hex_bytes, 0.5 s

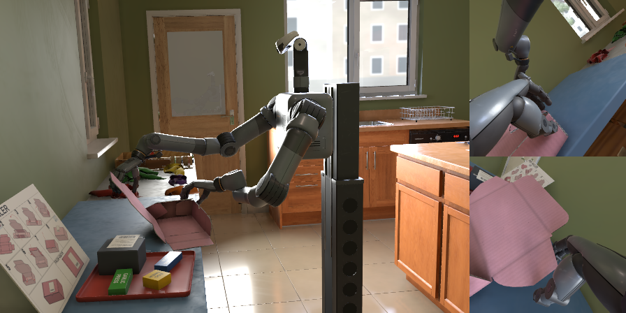R -462 419 1821, -12 99 -10, -67 -15 -73, 61, tips 16 8 123, 27 85 124, 6 85 125, -16 85 121. L -196 486 1852, -55 82 14, 79 57 -22, 36, tips 16 -28 125, 26 -79 125, 6 -81 125, -16 -85 121. Base. Camera 1351, -1 16 99, 100 4 0

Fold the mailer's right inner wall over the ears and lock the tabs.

91D6686708008008005F18008008008008008008008008008008008007FD7DD7CF800800800ABC800800800800800800800800800800800800800800800
